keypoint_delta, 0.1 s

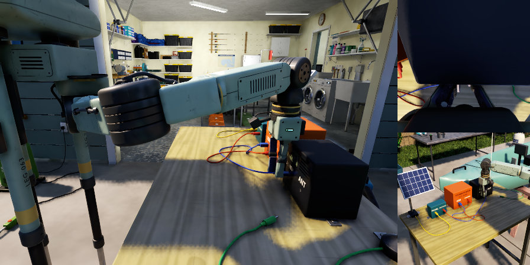R 211 261 523, 1 100 0, -4 0 -100, 11. Base. Camera 1118, 0 29 96, 100 -1 0

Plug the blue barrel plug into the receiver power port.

R506501500505499487506499509 B500500500
